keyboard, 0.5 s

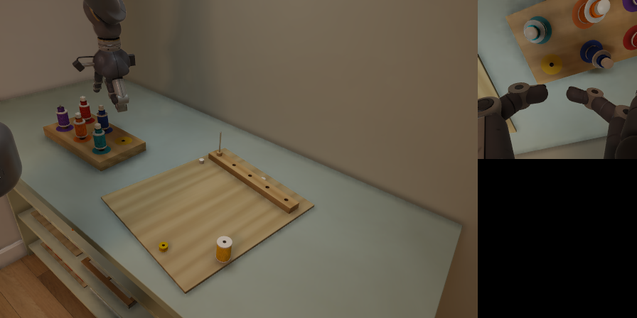R -334 452 968, 0 100 4, -54 -3 84, 25, tips 0 -25 158, 30 122 159, 0 23 160, -30 124 157. Base. Camera 606, 5 53 84, 100 -8 0

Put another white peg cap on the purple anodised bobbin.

> d111 f23 s26 k1 x1
